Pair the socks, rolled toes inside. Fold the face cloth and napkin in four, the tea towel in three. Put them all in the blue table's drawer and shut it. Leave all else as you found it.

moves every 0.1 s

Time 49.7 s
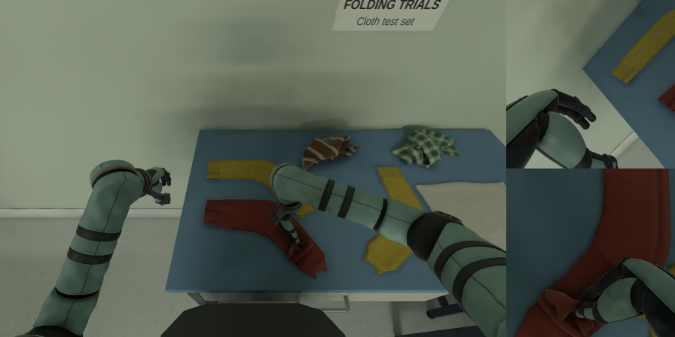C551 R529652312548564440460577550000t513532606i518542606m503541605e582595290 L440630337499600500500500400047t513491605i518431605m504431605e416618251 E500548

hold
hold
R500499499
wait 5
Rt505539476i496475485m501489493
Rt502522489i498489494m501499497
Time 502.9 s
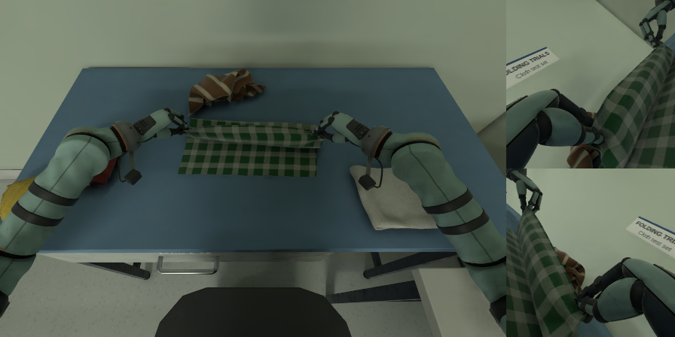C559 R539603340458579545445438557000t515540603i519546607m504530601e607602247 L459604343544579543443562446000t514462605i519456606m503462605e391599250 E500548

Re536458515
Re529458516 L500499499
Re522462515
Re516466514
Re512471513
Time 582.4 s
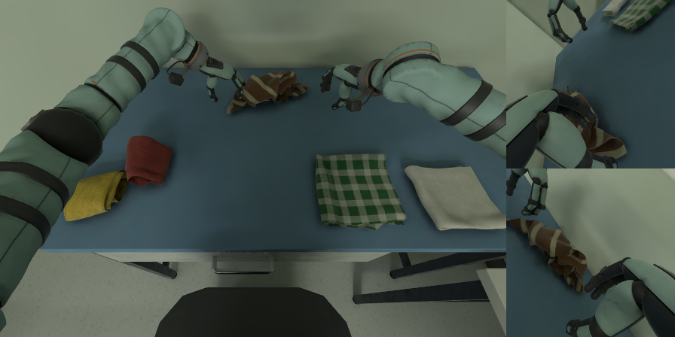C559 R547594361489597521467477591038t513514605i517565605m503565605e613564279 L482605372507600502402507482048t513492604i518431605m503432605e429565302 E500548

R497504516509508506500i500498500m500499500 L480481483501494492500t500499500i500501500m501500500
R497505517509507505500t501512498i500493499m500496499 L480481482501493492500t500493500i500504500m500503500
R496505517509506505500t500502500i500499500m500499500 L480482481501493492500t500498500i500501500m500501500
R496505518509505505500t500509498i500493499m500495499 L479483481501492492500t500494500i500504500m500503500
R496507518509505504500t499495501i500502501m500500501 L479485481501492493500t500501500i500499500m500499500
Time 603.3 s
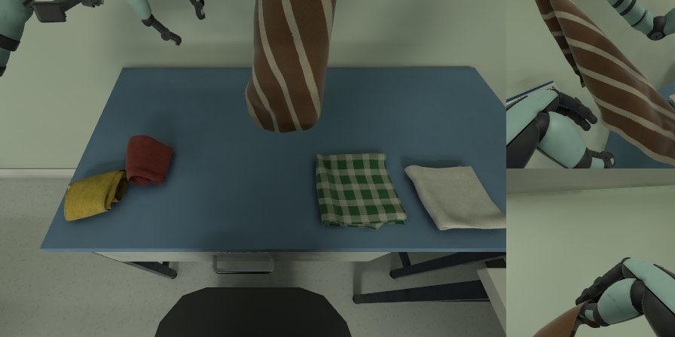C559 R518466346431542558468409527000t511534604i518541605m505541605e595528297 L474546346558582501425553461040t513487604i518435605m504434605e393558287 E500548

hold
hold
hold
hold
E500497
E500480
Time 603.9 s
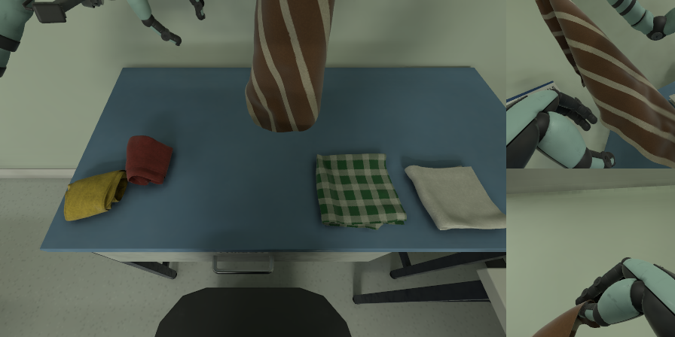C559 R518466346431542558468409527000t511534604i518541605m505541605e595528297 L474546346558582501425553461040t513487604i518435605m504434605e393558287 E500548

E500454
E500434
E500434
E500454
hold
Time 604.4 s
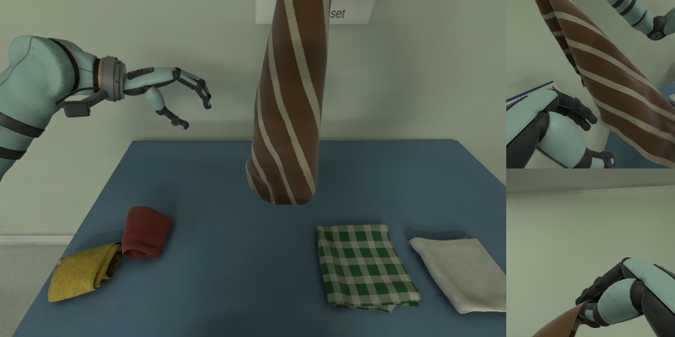C543 R518471342431542559468409527000t511534604i518541605m505541605e595533292 L474551341558582501425553461040t513487604i518435605m504434605e393564283 E500532

hold
hold
hold
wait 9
R501499497500499500500
R501500496500497500500
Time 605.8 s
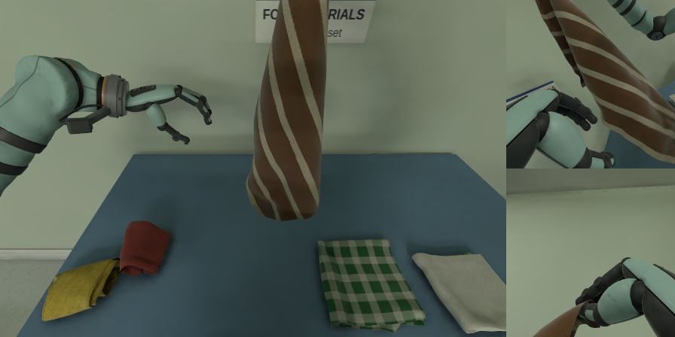C541 R518472341431542558468409527000t511534604i518541605m505541605e595534291 L474552341558582501425553461040t513487604i518435605m504434605e393564282 E500530

R502500495500494500500
R503501495500491500500
R503501495500490499500
R502501494500490499500
R502501493500489500500
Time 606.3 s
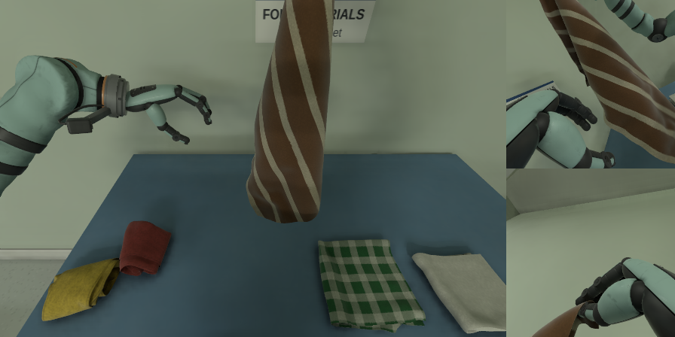C541 R519473338423543547463410522000t511534604i518541605m505541605e594536292 L474552341558582501425553461040t513487604i518435605m504434605e393564282 E500530

R502501494500489500500
R502502494500490499500
R502502494500490499500
R502501494499490500500
R502501494499489500500
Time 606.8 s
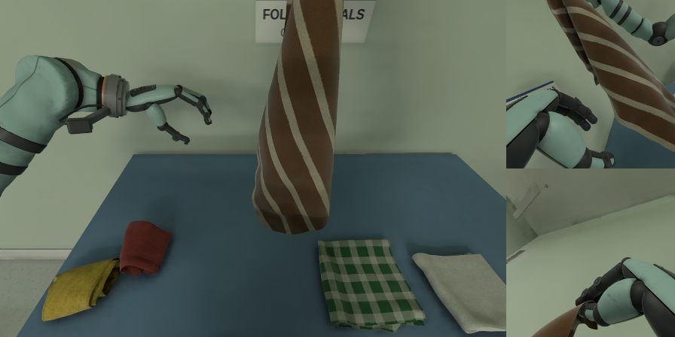C541 R520475336416544532459410515000t511534604i518540605m505541605e591539294 L474552341558582501425553461040t513487604i518435605m504434605e393564282 E500530

R502502494500489499500
R502501494500490500500
R502501494500490500500
R502501493500490499500
R502501494500490499500
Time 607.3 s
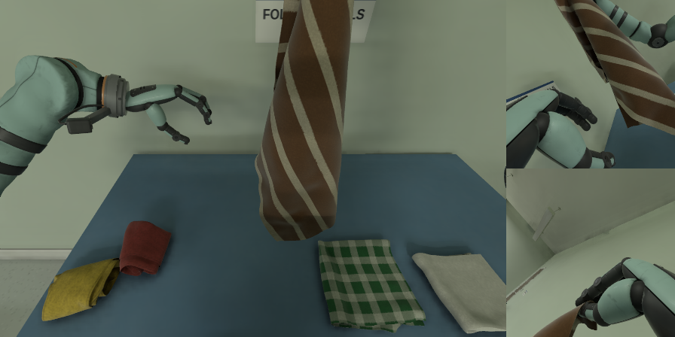C541 R521476332412544514456410507000t511534604i518540605m505541605e588540296 L474552341558582501425553461040t513487604i518435605m504434605e393564282 E500530

R502502494500490499500i497480489
R502502494500489500500
R502501494500489500500
R501501494500490499500e487498504
R501501494500490499500e483500505
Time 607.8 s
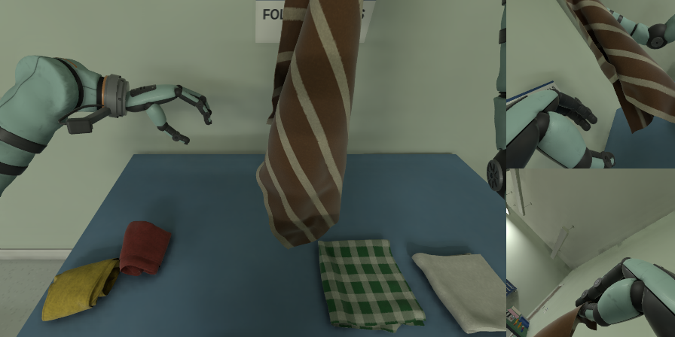C541 R522478329411545495455411497000t511534604i518539605m505541605e583540297 L474552341558582501425553461040t513487604i518435605m504434605e393564282 E500530

R502501494500490499500e482500505
R501502494500490499500e482499505
R501501494500489499500e482497503
R502501494500489499500e483496502
R502501493500490500500e484496503
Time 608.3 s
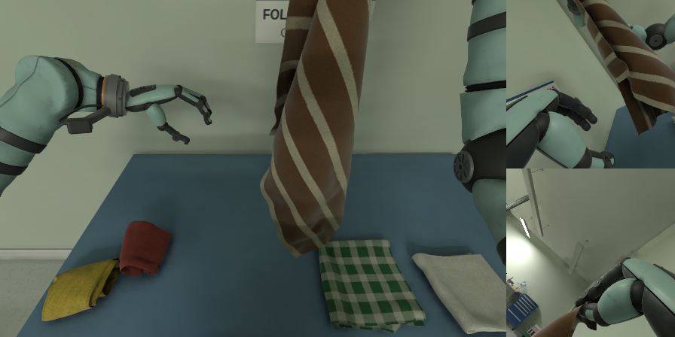C541 R522480326414546479455411489000t511534604i518539604m505541605e574539300 L474552341558582501425553461040t513487604i518435605m504434605e393564282 E500530

R501501494500491500500e486497502
R501501495500493499500e489496501
R501500496500495499500e491495501
hold
hold
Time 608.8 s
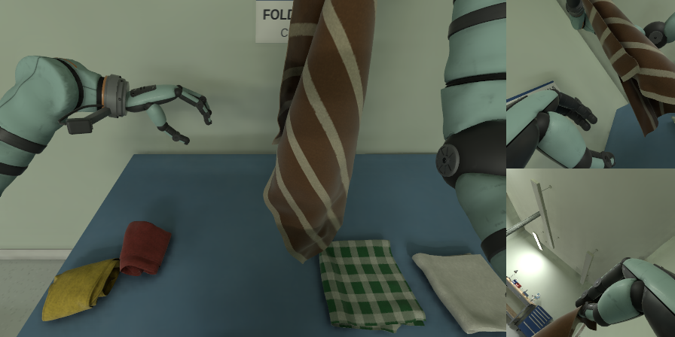C541 R523481324418547468456412483000t511534604i518539604m504541605e568538300 L474552341558582501425553461040t513487604i518435605m504434605e393564282 E500530

hold
hold
hold
R500499498
hold
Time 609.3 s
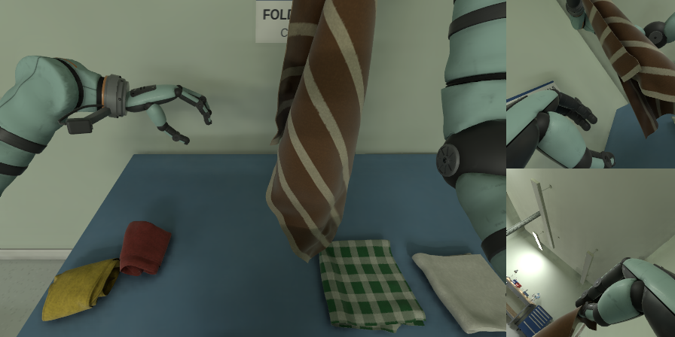C541 R523481324418547468456412483000t511534604i518539604m504541605e568538301 L474552341558582501425553461040t513487604i518435605m504434605e393564282 E500530

hold
hold
hold
hold
hold
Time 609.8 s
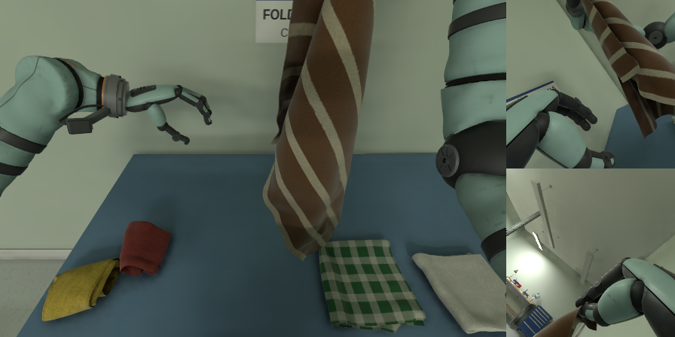C541 R523481324418547468456412483000t511534604i518539604m504541605e568538301 L474552341558582501425553461040t513487604i518435605m504434605e393564282 E500530

hold
hold
hold
hold
hold
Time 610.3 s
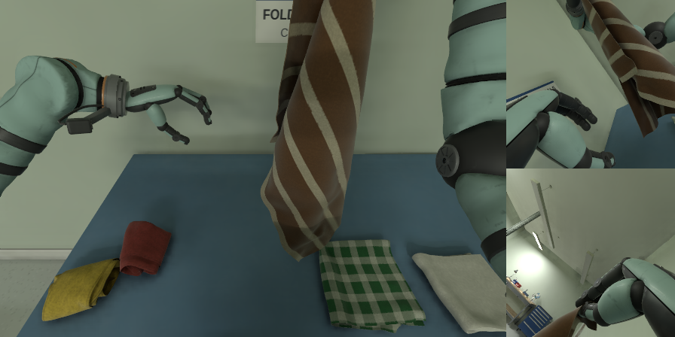C541 R523481324418547468456412483000t511534604i518539604m504541605e568538301 L474552341558582501425553461040t513487604i518435605m504434605e393564282 E500530

hold
hold
hold
hold
hold
hold
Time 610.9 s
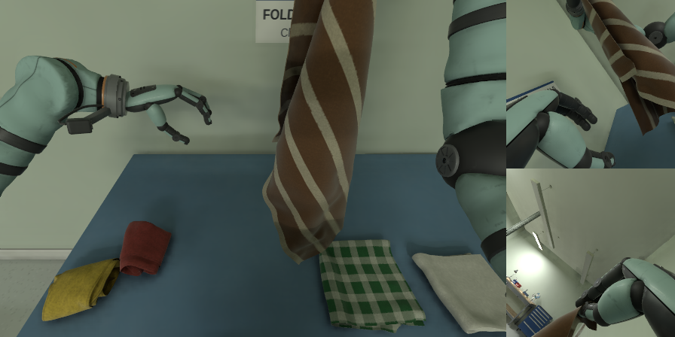C541 R523481324418547468456412483000t511534604i518539604m504541605e568538301 L474552341558582501425553461040t513487604i518435605m504434605e393564282 E500530

hold
L502498497498499500500t500495500i500505500m500505500
L504497496495497500500
L507495495492494500500t500495500m500505500
L509494493489492500500t500499500i500501500m500501500
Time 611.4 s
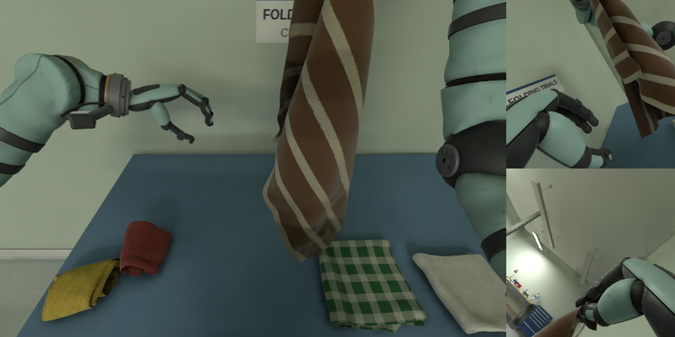C541 R523481324418547468456412483000t511534604i518539604m504541605e568538301 L477551339558582497428549451030t513482604i518439605m504439605e392562282 E500530

L510494492488492499500t500494499i500504499m500502499
L510494493488491498500t500499500i500501500m500502500
L509495493488491497500t500494499i500503500m500502500
L509495492488491496500t501486496i500509498m500505499
L509495493488490496500t500499500i500501500m500501500
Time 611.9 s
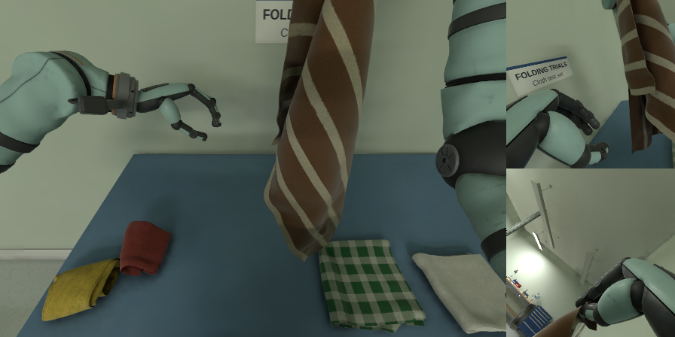C541 R523481324418547468456412483000t511534604i518539604m504541605e568538301 L482548336563577489441538429015t513473602i518446604m504443604e390556281 E500530

L510494493489490495500t500505502i500498501
L510495493489490494500t499508502m500498501
L509495493489491494500t500504501
L508495492490491493500i500499500
L508496492491490493500
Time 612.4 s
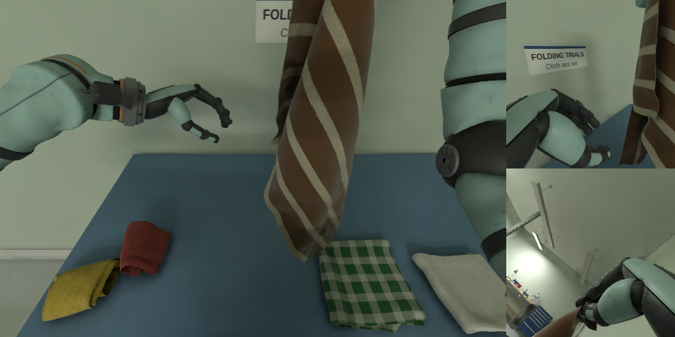C541 R523481324418547468456412483000t511534604i518539604m504541605e568538301 L487546332574566486460527413025t513480605i518442605m504442605e388552280 E500530

Ri497481489 L509496493491490493500
L509496493491490492500
L508496493492489491500
L508497493492489491500
L509497493493490491500
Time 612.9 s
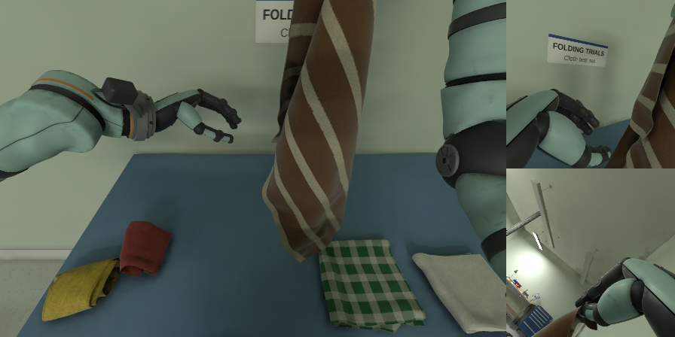C541 R523481324418547468456412483000t511534604i518539604m505542605e568538301 L492545329585552493482517403025t513480605i518441605m504442605e387550279 E500530

L509497493493490491500
L509497492493489490500
L509497492494489490500
L508497493495489489500
L508497493496489489500
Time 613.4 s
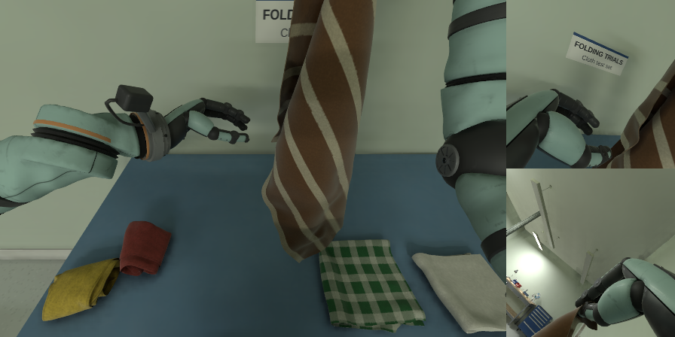C541 R523481324418547468456412483000t511534604i518539604m505542605e568538301 L496543327593536505503508400026t513480605i518441605m504442605e390556281 E500530

L509498493496490490500
L508497494496490490500
L506498495498492492500
L504498496499495495500
hold
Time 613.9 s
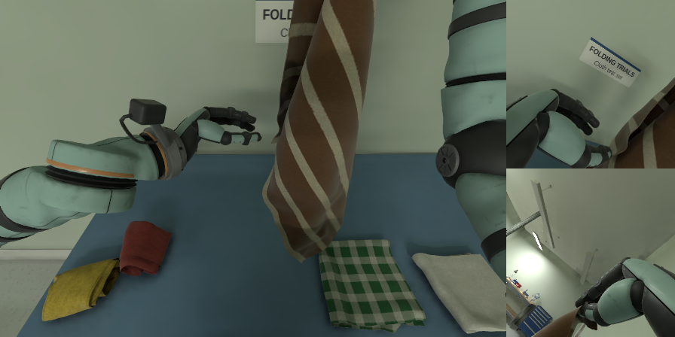C541 R523481324418547468456412483000t511534604i518539604m505542605e568538301 L500542325596521519519500402026t513480605i518441605m504442605e396565285 E500530

hold
L501499499
hold
L500499499500499500500
hold
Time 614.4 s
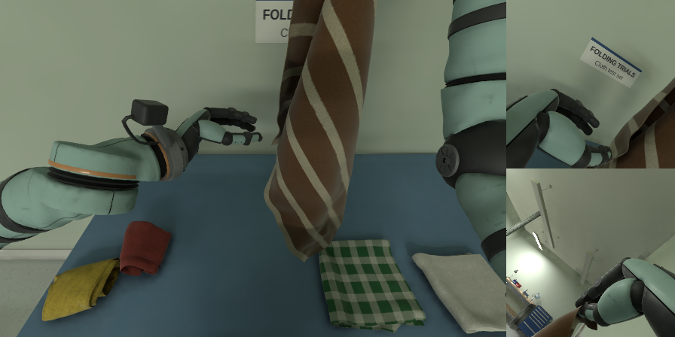C541 R523481324418547468456412483000t511534604i518539604m505542605e568538301 L500542325596521520520500402026t513480605i518441605m504442605e397565285 E500530

hold
R500499498500501500500 L500498499
R500499499500503500500 L500498500500501500500
R500498500501505500500e496504500 L499498502
R500498500501506500500 L498499503
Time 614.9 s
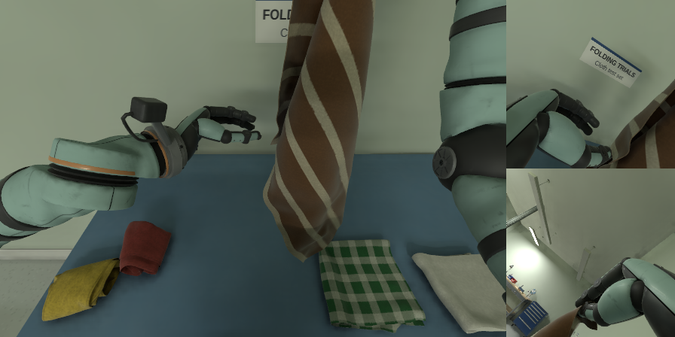C541 R523481325416547472456412485000t511534604i518539604m505542605e568539301 L499542326596521519519500402026t513480605i518441605m504442605e396565285 E500530

R499499500500507500500 L498499503
R500499500500508500500 L499498503500501500500
R501499500500508500500 L499498504
R500498499500508500500 L499499504
R499498499500508500500 L498499504500501500500
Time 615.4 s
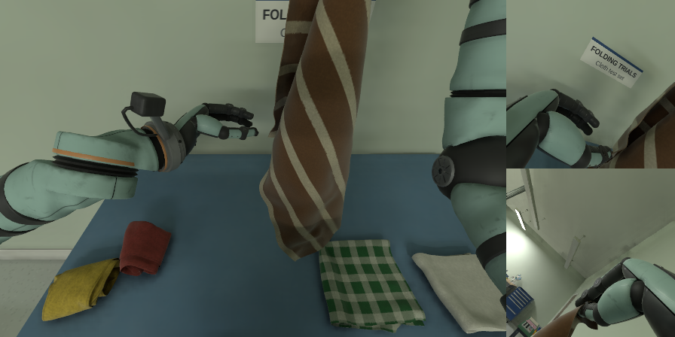C541 R522481326413547484454412492000t511534604i518539604m505542605e570543301 L499542328596521518518500402026t513480605i518441605m504442605e396565284 E500530

R499499500500508500500 L498498503
R500499500500508501500e498507501 L498498504
R500498500500508501500 L498499504
R500498501500508500500 L498499503500501500500
R499499500500508500500 L499498503
